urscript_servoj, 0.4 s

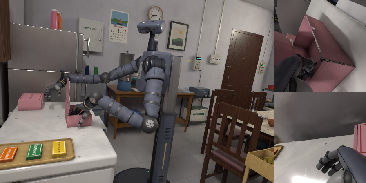R joints 59 7 -31 33 89 -66 1, 690 -10 965, -39 79 -48, 92 35 -16, 41, tips 15 18 124, 21 75 125, 4 75 125, -13 75 122, -27 78 109. L joints 3 27 -4 116 49 -72 -62, 488 216 878, 42 10 -90, -32 95 -4, 69, tips 15 -5 124, 20 -93 126, 4 -86 126, -13 -90 122, -28 -92 108. Torso joints 742. Base. Camera 313 1218 1281, -15 -97 -19, -99 13 10
servoj([1.0374, 0.1195, -0.5352, 0.5807, 1.5531, -1.1493, 0.0171]) # right
rq_move(145) # right
set_thumb([0.015, 0.018, 0.124]) # right
set_index([0.021, 0.075, 0.125]) # right
set_middle([0.004, 0.075, 0.125]) # right
set_ring([-0.013, 0.075, 0.122]) # right
set_little([-0.027, 0.078, 0.109]) # right
servoj([0.0471, 0.4665, -0.0784, 2.0258, 0.8572, -1.2573, -1.0772]) # left
rq_move(71) # left
set_thumb([0.015, -0.005, 0.124]) # left
set_index([0.020, -0.093, 0.126]) # left
set_middle([0.004, -0.086, 0.126]) # left
set_ring([-0.013, -0.090, 0.122]) # left
set_little([-0.028, -0.092, 0.108]) # left
set_torso([0.742])
set_base([0.000, 0.000, 0.0000])

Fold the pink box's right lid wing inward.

servoj([0.9377, 0.1140, -0.5454, 0.7424, 1.5185, -1.0633, 0.1665]) # right
set_thumb([0.015, 0.019, 0.124]) # right
set_index([0.021, 0.076, 0.125]) # right
servoj([0.2147, 0.4576, -0.1226, 1.8788, 0.9634, -1.4866, -0.9707]) # left
rq_move(53) # left
set_thumb([0.015, -0.001, 0.124]) # left
set_index([0.021, -0.093, 0.125]) # left
set_middle([0.004, -0.092, 0.126]) # left
set_ring([-0.013, -0.092, 0.122]) # left
set_little([-0.027, -0.093, 0.108]) # left
set_base([0.000, 0.000, -0.0001])
